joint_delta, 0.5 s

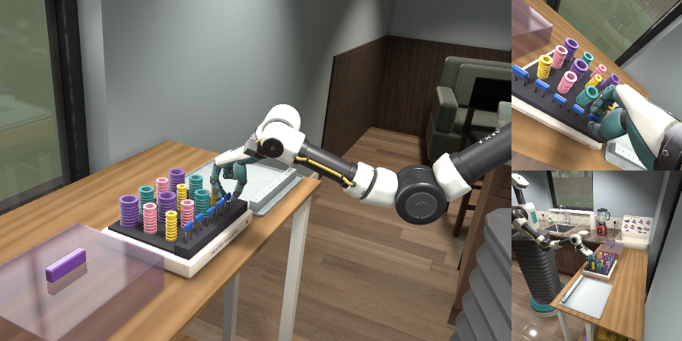R joints 38 6 73 -7 -73 18, 634 -311 106, 4 -1 -100, 94 -35 4, 17, tips 15 31 124, 24 63 125, 6 62 125, -10 40 62, -21 39 56. Torso joints 459. Base. Camera 492 659 601, 8 -91 -40, -99 -11 7

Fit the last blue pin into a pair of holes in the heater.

R526518548520427484502t500499500i500501500m500502500r500500504l501500503
